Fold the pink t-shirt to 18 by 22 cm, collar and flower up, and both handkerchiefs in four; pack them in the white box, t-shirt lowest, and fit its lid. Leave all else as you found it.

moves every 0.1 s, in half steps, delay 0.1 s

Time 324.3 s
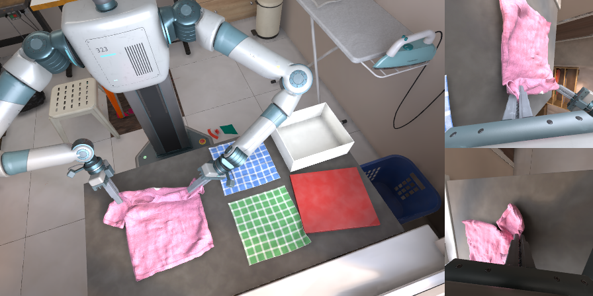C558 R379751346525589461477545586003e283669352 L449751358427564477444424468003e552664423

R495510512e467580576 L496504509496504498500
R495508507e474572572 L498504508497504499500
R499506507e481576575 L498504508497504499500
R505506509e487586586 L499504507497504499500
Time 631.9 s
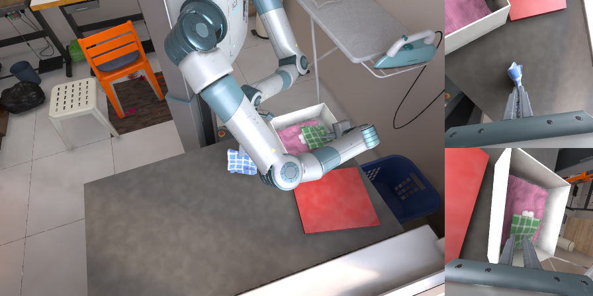C558 R595738408483584552473445579019e531668337 L505729388490595470495470405004e561690472

R505456476495500498500 L530460508500494496500
R505452476495500498503 L533462509500492496500
R505450476492500498500 L534462511500492496500
R506448478492500498504 L534464511500492496500
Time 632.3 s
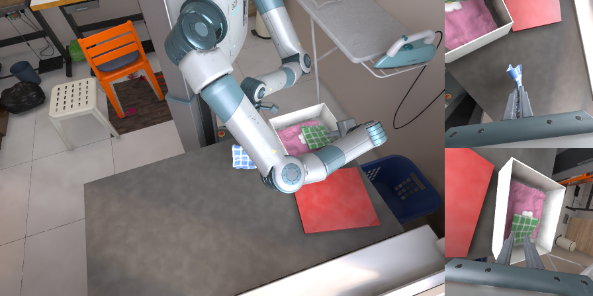C558 R596730404484586549473448581026e531664333 L511722389493595470499470405004e564688472

R506448478492500498500 L534464511500492496500
R505450476492500498500 L534464511500492496500
R501456469489500497500 L534462511500492496500e526480497
R499462466489500497500 L534462511500494496500e539468492
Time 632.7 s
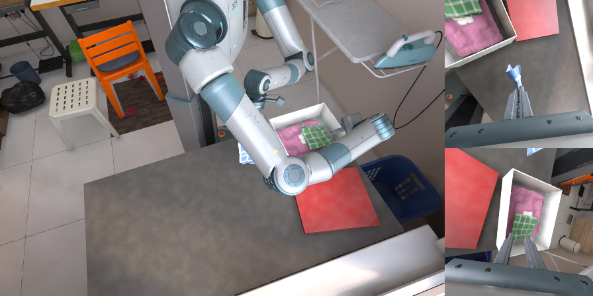C558 R597723400485588545472452583030e532660330 L516717390497595469502469405004e566687472

R499468462489500497500 L534462511500492496500e549458489
R497470458489500497500 L534464511500492496500e547460490
R497470458489498497500 L533464509500492496500e547456490
R497472463489498497500 L531466510501494497500e548454491
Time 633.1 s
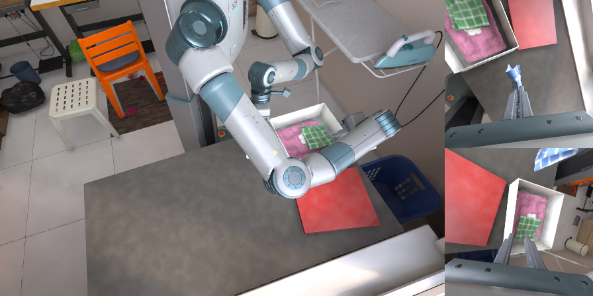C558 R597717392487591539471459587030e531655326 L522710392501595469506469405004e573681470

R497480474 L520474507e537462493
hold
R499496498
L499498503
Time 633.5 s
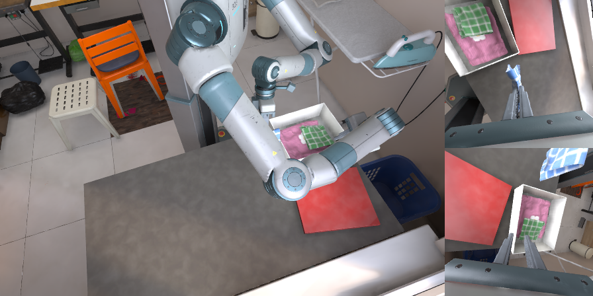C558 R597714388488593535470463588030e531652323 L526707393502595470508470405004e579674468

L499498503
hold
hold
hold
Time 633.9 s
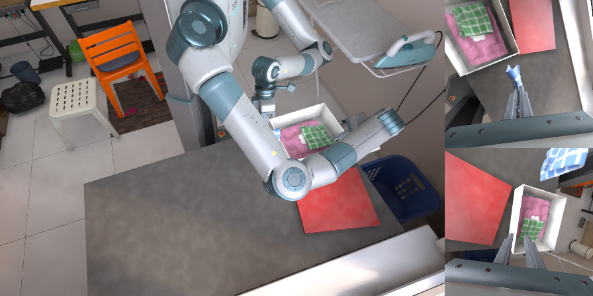C558 R597714388488593535470463588030e531652323 L526707393502595470507470405004e579674468

L502498503499498498500
L527494510495494498500
L552490519492490498500
L574488525490486499500
